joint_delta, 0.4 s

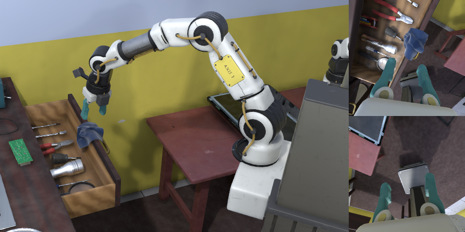R joints -26 26 -1 100 0 55 26, 445 8 391, 0 0 -100, 0 -100 0, 72. L joints 78 36 -15 88 15 47 -43, 82 677 373, 5 17 -98, 82 -57 -6, 46. Torso joints 505. Camera -1049 112 1226, 80 22 -56, 32 -94 9

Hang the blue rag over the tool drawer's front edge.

L444516446505505485684475
